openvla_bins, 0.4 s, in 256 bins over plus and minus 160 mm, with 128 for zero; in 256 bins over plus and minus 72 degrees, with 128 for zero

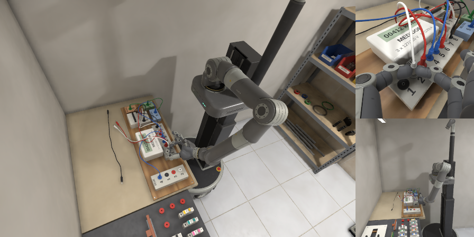R -52 175 1185, -85 -8 52, 44 -65 62, 4, tips 0 -16 159, 30 95 176, 0 11 162, -30 95 176. Base. Camera 1952, 11 -64 -76

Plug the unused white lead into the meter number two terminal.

123 119 122 130 127 128 23 128 119 130 128 128 128 128 139 131 128 128 128 128 128 128
